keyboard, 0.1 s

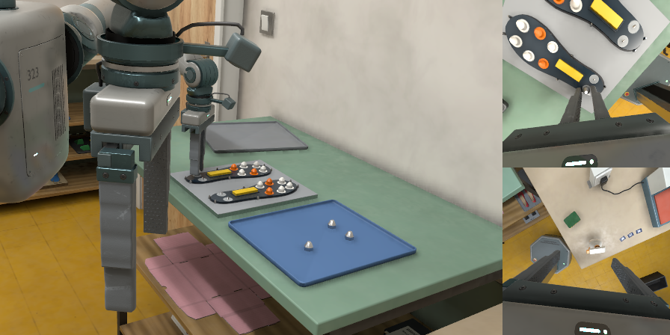R -86 274 471, 0 100 0, -5 0 -100, 128. L -108 557 1433, 0 100 0, -25 0 -97, 23. Base. Camera 595, 2 36 93, 100 -7 0

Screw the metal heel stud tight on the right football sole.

L> w1 q12
